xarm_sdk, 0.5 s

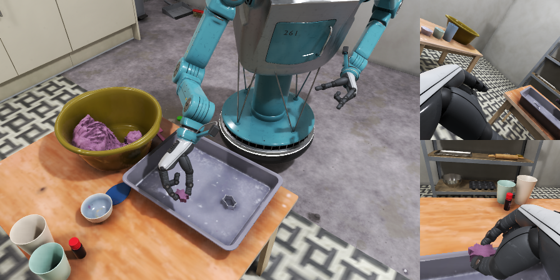R 650 -439 98, 55 16 -82, 29 -96 0, 9, tips 21 30 125, 21 64 126, 6 44 74. L 313 98 111, 27 -93 -24, -96 -28 0, 72, tips 15 12 123, 15 -106 124, 6 -44 74. Camera 1152 -423 769, -71 9 -70, 12 99 0
right.set_servo_cartesian([650.0, -438.7, 98.3, 179.7, -35.3, 17.0])
right.set_gripper_position(79)
right.move_thumb(20.5, 30.2, 124.8)
right.move_index(21.4, 64.3, 125.9)
right.move_middle(6.2, 43.9, 74.0)
left.set_servo_cartesian([313.0, 97.9, 110.6, 179.3, -75.9, -73.3])
left.set_gripper_position(637)
left.move_thumb(15.1, 12.3, 123.0)
left.move_index(15.5, -105.5, 123.8)
left.move_middle(6.0, -43.8, 74.5)

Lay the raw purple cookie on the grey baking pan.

right.set_servo_cartesian([569.1, -379.4, 71.8, 180.3, -35.3, 11.5])
right.set_gripper_position(74)
right.move_thumb(20.4, 30.8, 124.7)
right.move_index(21.4, 63.7, 125.8)
right.move_middle(6.2, 43.9, 73.9)
left.set_gripper_position(635)
left.move_thumb(15.1, 11.9, 123.1)
left.move_index(15.7, -105.6, 124.2)
left.move_middle(6.2, -44.0, 73.9)
